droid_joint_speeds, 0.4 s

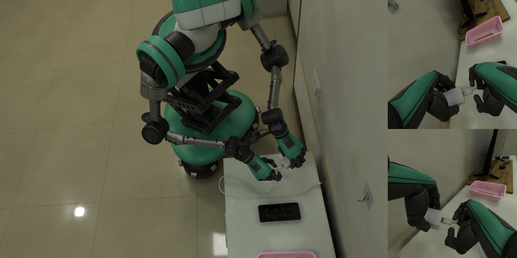R joints 22 28 -26 106 5 -40 80, 595 -115 144, 32 60 -73, 89 -45 2, 10, tips 17 30 106, 18 65 107, 7 44 75, -10 40 66, -22 39 59. L joints 62 4 -57 82 6 -78 45, 610 -71 180, 0 6 -100, -98 19 1, 35, tips 10 -21 124, 22 -70 125, 4 -73 125, -12 -74 122, -27 -65 109. Torso joints 68. Camera 946 -612 1410, -50 27 -82, 69 70 -19

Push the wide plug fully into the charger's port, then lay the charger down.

[0.00, 0.01, 0.00, 0.00, 0.01, 0.00, 0.00, 0.91, 0.000, 0.000, 0.000, 0.000, -0.003, 0.000, 0.000, 0.000, 0.000, 0.000, 0.000, 0.000, 0.000, 0.000, 0.000, 0.00, 0.00, 0.00, 0.00, 0.00, 0.00, 0.00, 0.79, -0.003, 0.002, 0.000, 0.000, 0.000, 0.000, 0.000, 0.000, 0.000, 0.000, 0.000, 0.000, 0.000, 0.000, 0.000, 0.000]
